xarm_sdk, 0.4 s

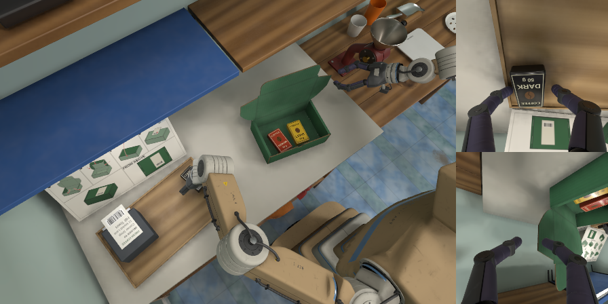R 538 -178 1027, 70 41 -59, -50 86 0, 34, tips 0 -25 146, 0 25 146. L 564 402 880, 30 7 -95, -23 97 0, 66, tips 0 42 146, 0 -41 147. Base. Camera 249 485 1874, 31 -22 -93, -57 -82 0
right.set_servo_cartesian([538.1, -178.4, 1026.7, 179.9, 54.2, -149.9])
right.set_gripper_position(226)
right.move_thumb(0.0, -25.5, 146.2)
right.move_index(0.0, 24.7, 146.3)
left.set_servo_cartesian([564.0, 402.1, 879.9, -180.0, 17.8, -166.7])
left.set_gripper_position(445)
left.move_thumb(0.0, 41.7, 145.9)
left.move_index(0.0, -40.9, 146.5)
base.move(0.0, 0.0, 0.0)

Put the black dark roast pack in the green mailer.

right.set_servo_cartesian([538.3, -178.4, 1026.5, 179.9, 54.2, -150.0])
right.set_gripper_position(229)
right.move_thumb(0.0, -25.7, 145.9)
right.move_index(0.0, 25.0, 146.3)
left.set_servo_cartesian([564.2, 402.0, 879.7, -179.9, 17.9, -166.7])
left.set_gripper_position(371)
left.move_thumb(0.0, 35.7, 145.9)
left.move_index(0.0, -35.9, 146.5)
base.move(0.0, -0.1, 0.0)
